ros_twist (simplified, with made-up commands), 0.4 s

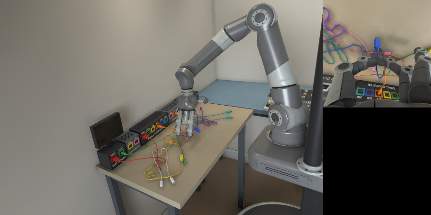R 505 57 61, -1 5 -100, -31 95 5, 0, tips 0 -11 158, 30 106 171, 0 7 160, -30 104 173. Base. Camera -143 940 653, 63 -67 -40, -76 -64 -13

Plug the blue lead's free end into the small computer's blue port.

twist: {linear: {x: -0.091, y: -0.023, z: -0.045}, angular: {x: 0.00, y: 0.00, z: 0.10}}
gripper: {position: 0.000}
thumb: {thumb_x: 0.000, thumb_y: 0.000, thumb_z: 0.000}
index: {index_x: 0.000, index_y: -0.012, index_z: 0.006}
middle: {middle_x: 0.000, middle_y: 0.000, middle_z: 0.000}
ring: {ring_x: 0.000, ring_y: -0.009, ring_z: 0.003}
cmd_vel: {linear: {x: 0.000, y: 0.000}, angular: {z: 0.000}}
